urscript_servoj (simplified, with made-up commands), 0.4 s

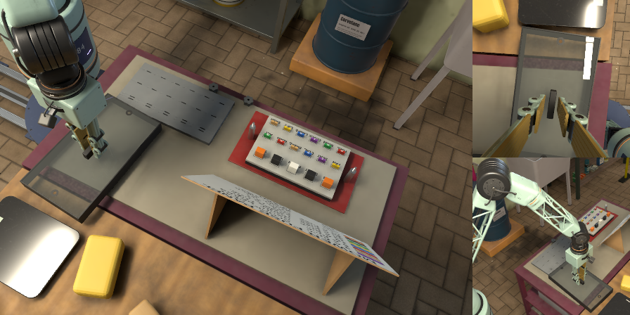R joints 37 26 118 0 37 -123, 536 -389 931, 0 0 -100, -100 7 0, 30. Torso joints 26. Base. Camera 1022 -716 1800, -16 47 -87, 89 44 8
servoj([0.6544, 0.4482, 2.0542, -0.0008, 0.6404, -2.1541])
rq_move(212)
set_torso([0.026])
set_base([0.000, 0.000, 0.0000])

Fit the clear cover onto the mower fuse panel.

servoj([0.6500, 0.4489, 2.0530, -0.0150, 0.6419, -2.1382])
rq_move(255)
